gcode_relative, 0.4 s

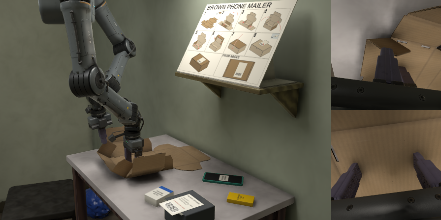R 225 -43 15, 1 0 -100, -34 94 0, 94. L 102 61 94, 13 5 -99, 93 35 14, 0. Base. Camera 140 -1406 616, 16 95 -25, 99 -16 0

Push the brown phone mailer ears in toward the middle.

T2 G91 G1 X-20.2 Y-7.3 Z34.8
